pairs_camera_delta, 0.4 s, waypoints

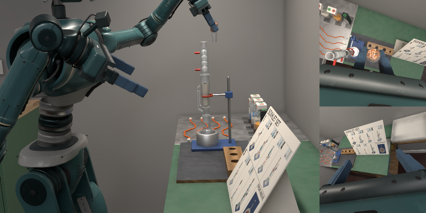R -55 -59 949, 79 40 46, 28 44 -86, 110. L 208 -298 1679, 52 84 17, -1 20 -98, 29. Base. Camera 580, -6 -98 -20

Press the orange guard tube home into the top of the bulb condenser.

R: position x=+0 y=+0 z=+0 | L: position x=-21 y=-28 z=+90 rotation rx=+0.1 ry=-0.1 rz=+0.0 grip=-29 | base forward=+0 left=+0 turn_left=+0.0
